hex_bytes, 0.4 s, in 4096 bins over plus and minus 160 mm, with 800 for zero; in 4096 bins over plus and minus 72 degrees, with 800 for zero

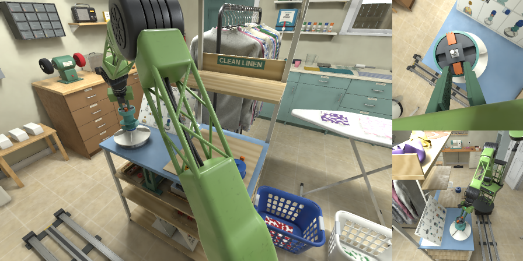R -381 428 875, -12 90 42, 96 0 29, 23. Base. Head -17 33. Camera 667, 0 55 84, 100 0 0

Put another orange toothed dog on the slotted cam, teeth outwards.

6F79B257B8037D77F1C7D800800800800800
